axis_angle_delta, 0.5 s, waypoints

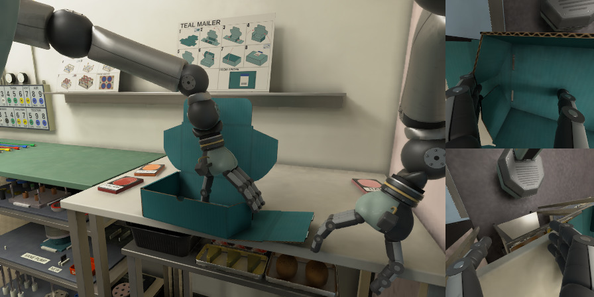R 420 -501 4, -14 46 -88, 18 88 43, 100, tips 0 -59 145, 23 58 147, 0 58 147, -23 58 147. L 496 -240 41, -2 -29 -96, 9 95 -29, 126, tips 0 76 145, 23 -75 146, 0 -74 147, -23 -74 147. Base. Camera -68 -441 315, 91 35 -21, 36 -93 0

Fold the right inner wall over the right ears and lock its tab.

right position: 0.2 0.1 0.2; rotation: -0.88 -0.37 -0.28 0.1; thumb: 0.0 0.0 0.0; index: 0.0 0.0 0.0; middle: 0.0 0.0 0.0; ring: 0.0 0.0 0.0
left position: 0.0 0.1 -0.7; rotation: -0.98 0.20 0.07 1.0; thumb: 0.0 0.0 0.0; index: 0.0 0.2 0.1; middle: 0.0 0.0 0.0; ring: 0.0 0.0 0.0
base: 0.0 0.0 0.0
